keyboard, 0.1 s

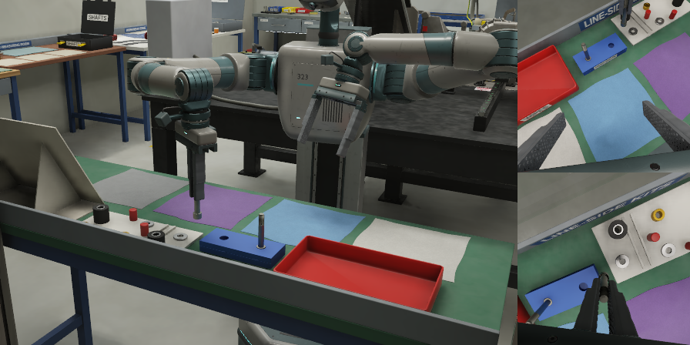R -139 506 1255, 0 100 1, -52 0 85, 13. L 165 419 1374, -35 89 -29, -64 0 77, 128. Base. Camera 645, 1 34 94, 100 -1 0

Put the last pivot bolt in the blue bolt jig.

R> d14 f1 s2 x13
